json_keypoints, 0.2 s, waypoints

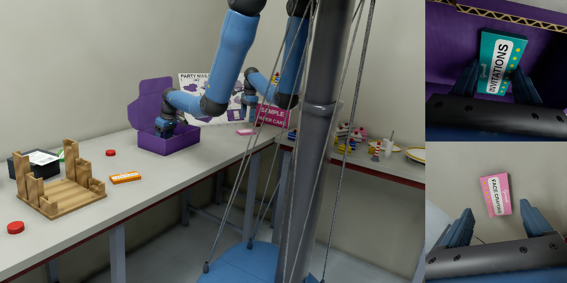R 357 -393 88, 0 0 -100, 85 -53 0, 76. L 539 53 22, 20 0 -98, 0 100 0, 54. Camera -442 1144 559, 52 -79 -34, -82 -56 6
{"right": {"points": [356.8, -393.4, 208.1, 316.2, -368.1, 88.1, 397.5, -418.4, 88.1]}, "left": {"points": [514.8, 53.0, 139.0, 539.5, 90.5, 21.7, 539.2, 16.4, 21.4]}}

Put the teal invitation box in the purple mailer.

{"right": {"points": [356.8, -393.3, 208.1, 316.2, -368.1, 88.1, 397.5, -418.4, 88.1]}, "left": {"points": [514.7, 53.9, 138.7, 539.3, 98.2, 21.4, 539.2, 10.1, 21.2]}}
